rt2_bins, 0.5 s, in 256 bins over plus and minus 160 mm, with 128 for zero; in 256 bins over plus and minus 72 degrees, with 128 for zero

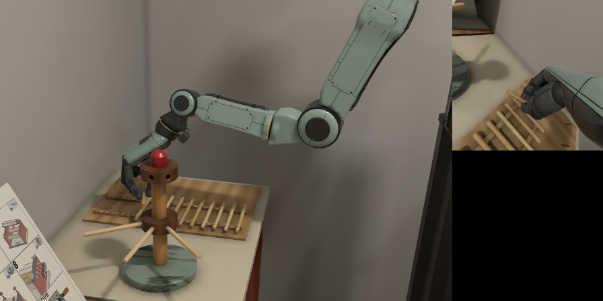R 662 -17 88, -5 0 -100, 96 28 -5, 4, tips 20 45 148, 31 68 150, 8 68 149, -14 52 67. Camera 246 1213 712, 15 -92 -36, -98 -17 3

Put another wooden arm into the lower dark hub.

0 73 154 151 130 127 165 255 128 128 128 128 128 128 128 128 128 128 128 128
